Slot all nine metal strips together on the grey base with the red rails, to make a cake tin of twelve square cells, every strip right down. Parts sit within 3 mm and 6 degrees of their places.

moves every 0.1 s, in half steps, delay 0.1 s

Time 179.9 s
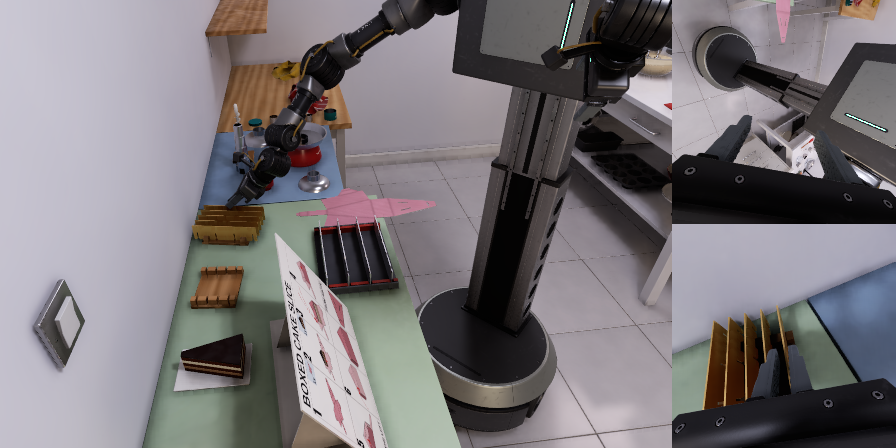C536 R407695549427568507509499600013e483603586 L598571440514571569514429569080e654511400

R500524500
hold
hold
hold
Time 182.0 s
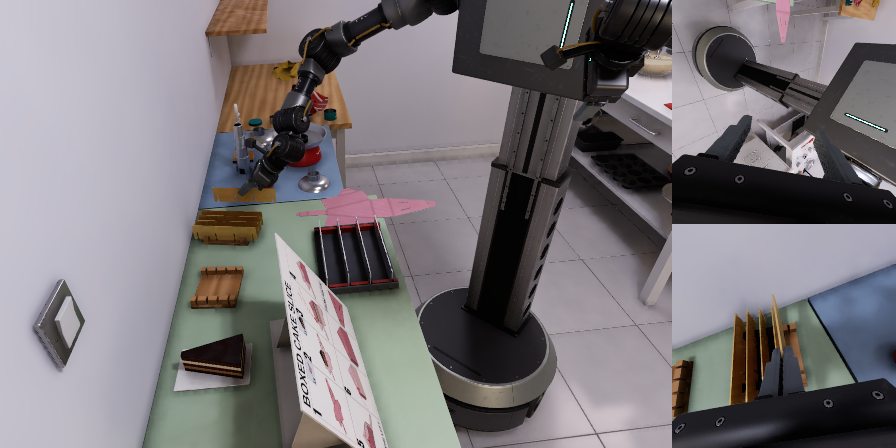C536 R421682546427568504506500600002e481595598 L598571440514571569514429569080e654511400

R614502473500492500500
R614502473500492500500
R614502473500492500500
R614500473500492500500
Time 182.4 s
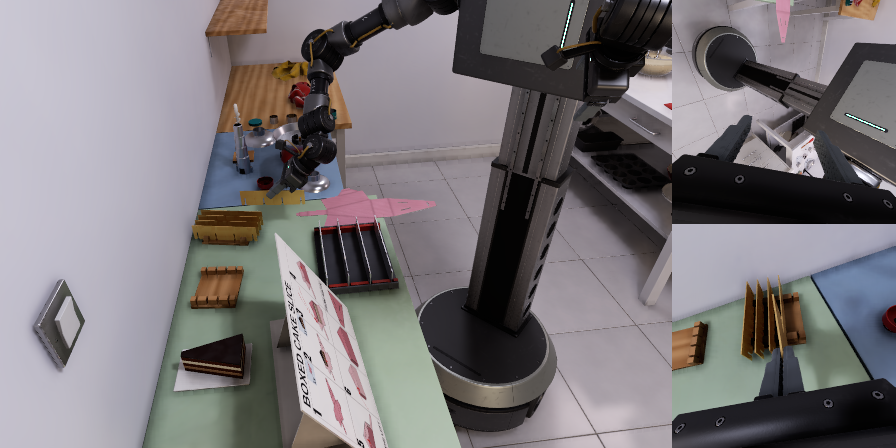C536 R443682540427568500500500600002e483596601 L598571440514571569514429569080e654511400

R616502471500492500500
R616502471500492500500
R614502473500492500500
R611500474500494500500
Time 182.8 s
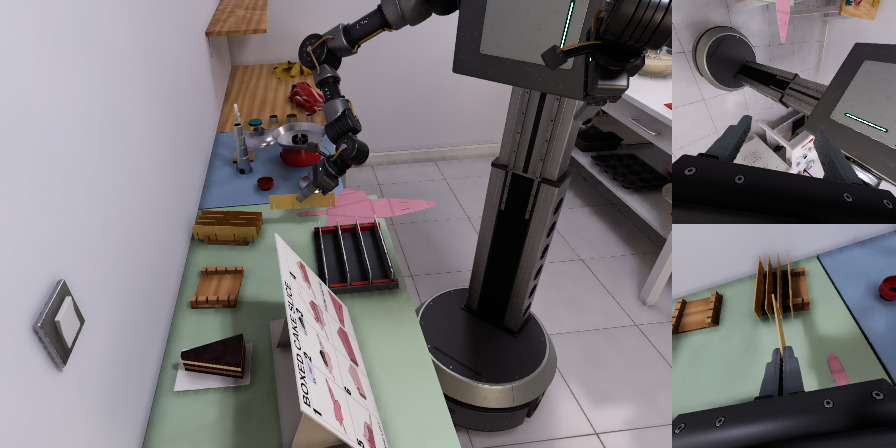C536 R468683534427568496494500600002e480596590 L598571440514571569514429570080e654511400

R611500474500494500500
R611504474500494500500
R604510476500492500500
R579518481
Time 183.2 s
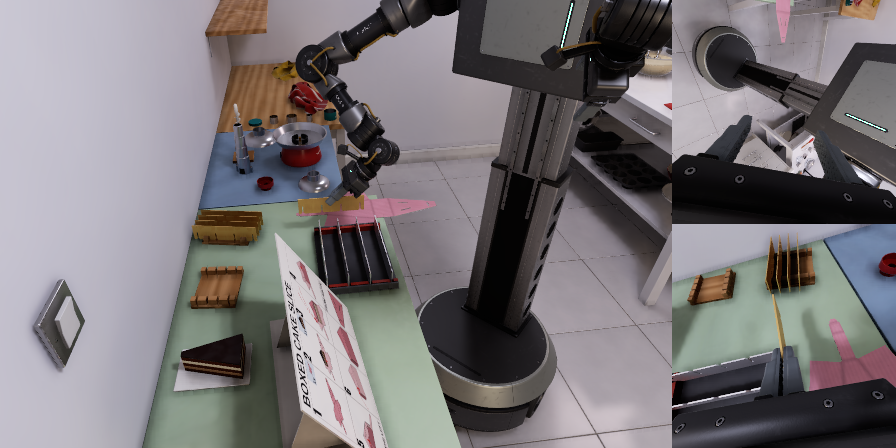C536 R487683530427568493490500600002e480599577 L598571440514571569514429569080e654511400

R549522488
R523518495
R510510497500498500500
hold
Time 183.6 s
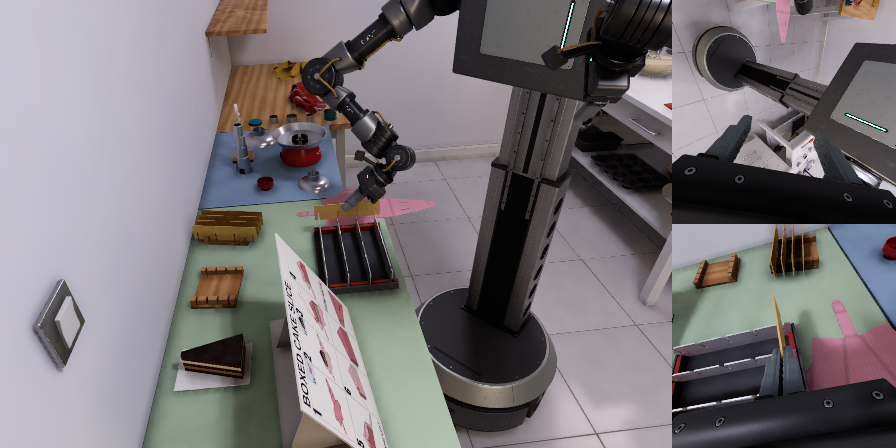C536 R496686527427568492488500599002e483605569 L598571440514571569514429569080e654511400

hold
R500498500
R500504500
R498516499500502500500
R498528499
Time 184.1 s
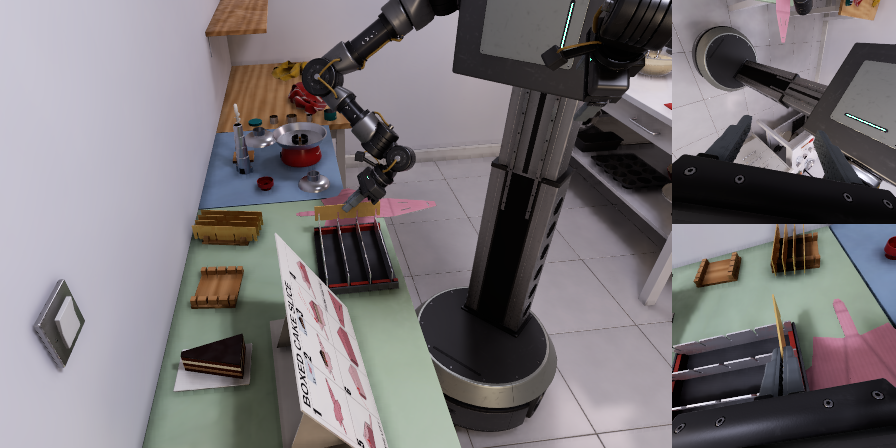C536 R496687527427568491488500599002e484605569 L598571440514571569514429569080e654511400

R500536500
R502536501
R502534501
R500530500
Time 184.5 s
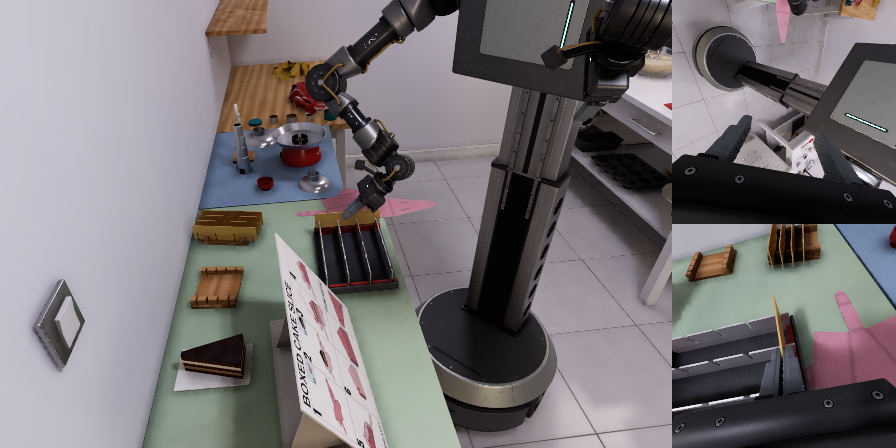C536 R496694527427568492488500599002e486608567 L598571440514571569514429569080e654511400

R500532500
R500530500
R499526502
R500518500
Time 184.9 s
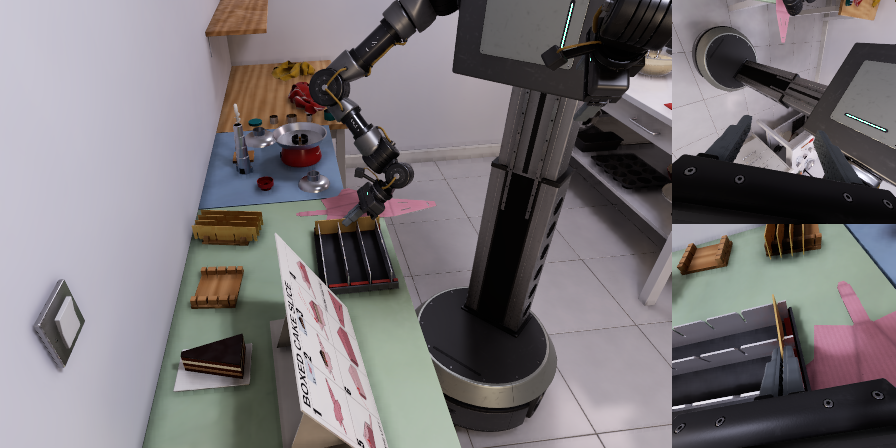C536 R496700527427568492488500599002e488611566 L598571440514571569514429569080e654511400

hold
hold
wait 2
R500504500500500500512
hold
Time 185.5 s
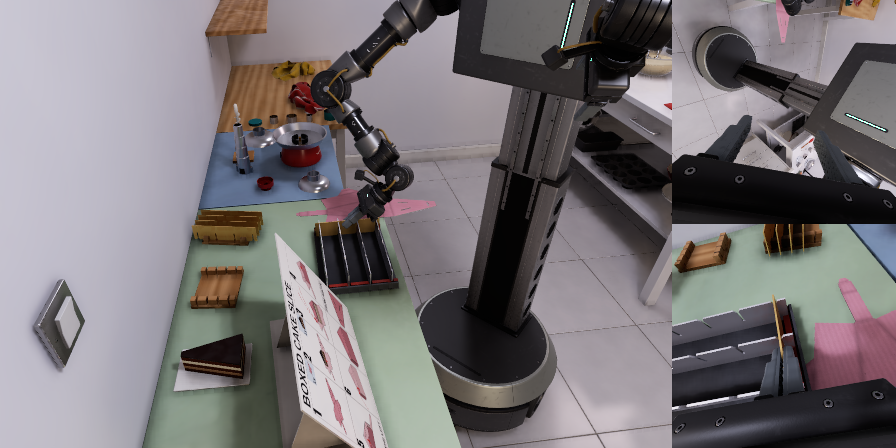C536 R496701527427568492489500599002e489612566 L598571440514571569514429569080e654511400

hold
hold
hold
hold
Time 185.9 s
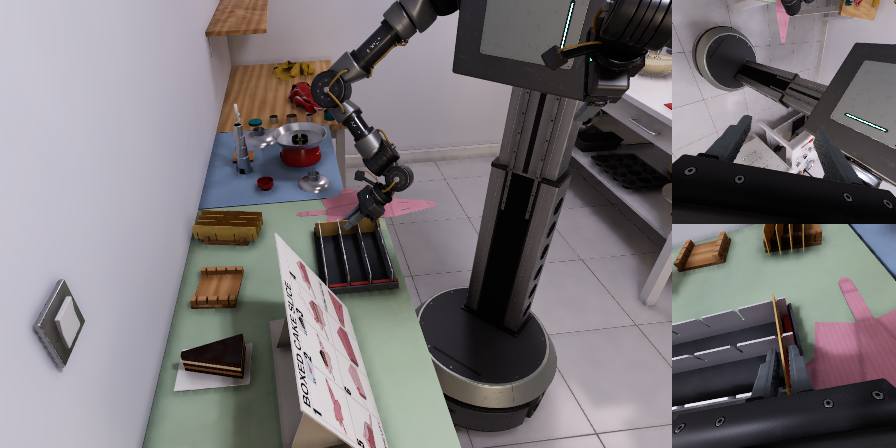C536 R496702527427568492488500599014e489612566 L598571440514571569514429569080e654511400

R502492501
R502482501
R499466502
R500450500
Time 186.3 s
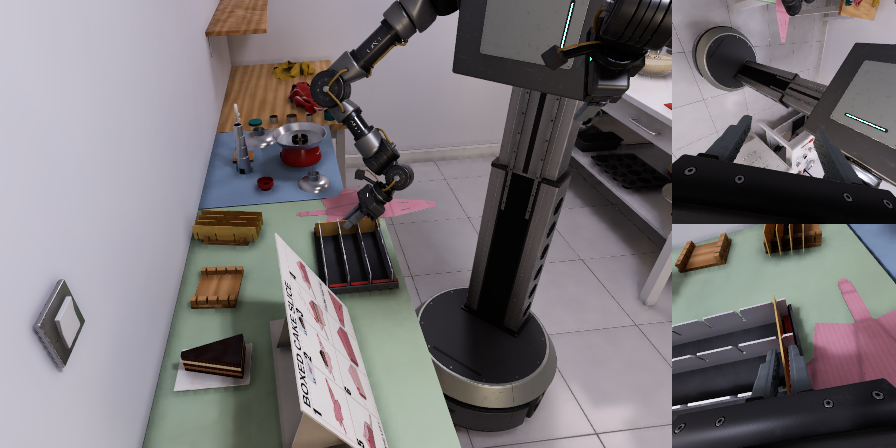C536 R496700527427568492488500599014e489612566 L598571440514571569514429569080e654511400

R482442502
R453444507500504500500
R421458514500506500500
R398478519500506500500
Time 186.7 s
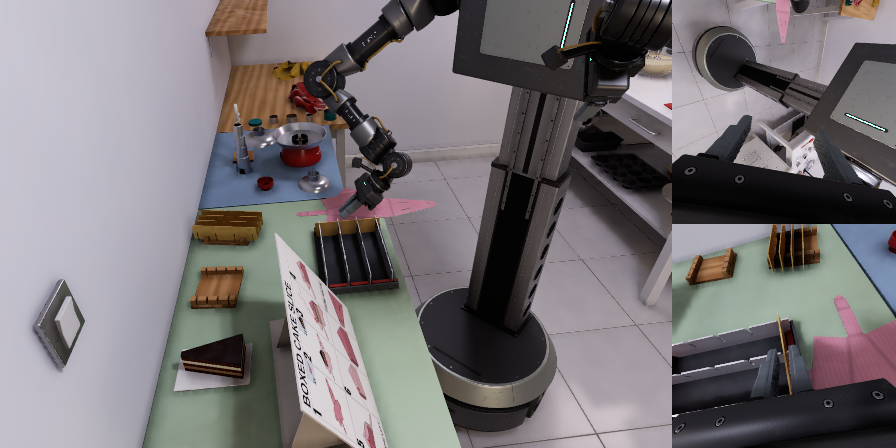C536 R492690528427568492489500599014e484606571 L598571440514571569514429569080e654511400

R387494519500506500500
R383500518500508500500
R385500519500508500500
R384498520499508502500
